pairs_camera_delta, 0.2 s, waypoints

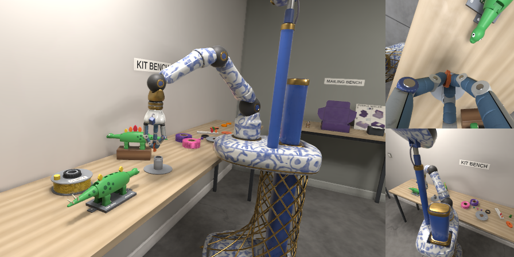R -160 67 997, -7 98 19, -88 -15 46, 0, tips 0 -13 146, 4 3 146, -5 3 146. Base. Camera 434, 6 -98 -20

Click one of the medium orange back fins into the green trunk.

position x=+0 y=+0 z=+0 rotation rx=+0.0 ry=+0.3 rz=+0.0 grip=+45 thumb thumb_x=+0 thumb_y=+31 thumb_z=-22 index index_x=-38 index_y=-21 index_z=-42 middle middle_x=+36 middle_y=-21 middle_z=-39 | base forward=+11 left=+47 turn_left=+0.0
